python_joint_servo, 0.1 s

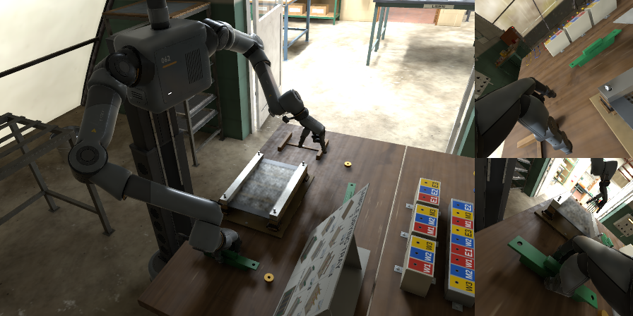R joints 31 57 -59 86 104 -57 -88, 458 -237 19, 0 0 -100, -21 98 0, 22, tips 17 27 123, 25 65 125, 6 66 124, -14 65 121. L joints -14 69 -32 117 5 -47 78, 440 364 94, 0 0 -100, -96 -29 0, 63, tips 17 9 123, 28 -97 126, 6 -44 75, -13 -41 66. Torso joints 817. Base. Camera 991 -745 893, -54 62 -57, 78 63 -6
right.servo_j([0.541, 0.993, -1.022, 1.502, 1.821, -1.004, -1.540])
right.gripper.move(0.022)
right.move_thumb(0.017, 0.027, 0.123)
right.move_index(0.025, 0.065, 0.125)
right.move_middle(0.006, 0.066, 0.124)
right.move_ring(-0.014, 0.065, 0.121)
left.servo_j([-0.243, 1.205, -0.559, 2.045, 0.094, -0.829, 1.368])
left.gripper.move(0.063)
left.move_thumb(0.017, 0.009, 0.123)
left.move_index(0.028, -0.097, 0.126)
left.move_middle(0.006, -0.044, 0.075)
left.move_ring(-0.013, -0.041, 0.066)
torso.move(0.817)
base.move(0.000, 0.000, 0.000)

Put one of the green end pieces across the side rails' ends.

right.servo_j([0.541, 0.993, -1.022, 1.503, 1.821, -1.004, -1.539])
right.gripper.move(0.007)
right.move_thumb(0.020, 0.058, 0.111)
right.move_index(0.023, 0.046, 0.119)
right.move_middle(0.006, 0.057, 0.121)
right.move_ring(-0.014, 0.061, 0.119)
left.move_thumb(0.017, 0.008, 0.123)
left.move_index(0.028, -0.101, 0.125)
left.move_middle(0.006, -0.044, 0.074)
